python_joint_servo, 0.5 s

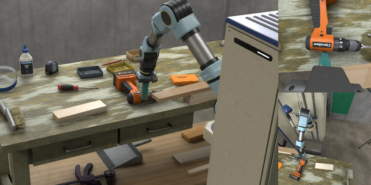R joints 61 38 -25 108 25 31 -2, 246 -667 846, -2 -14 -99, -99 14 0, 0. Torso joints 627. Camera 1174 1045 1841, -42 -79 -45, -89 45 4
arm.servo_j([1.060, 0.666, -0.436, 1.886, 0.435, 0.535, -0.042])
arm.gripper.move(0.000)
torso.move(0.627)

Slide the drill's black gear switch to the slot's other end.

arm.servo_j([1.084, 0.677, -0.419, 1.898, 0.445, 0.510, -0.063])
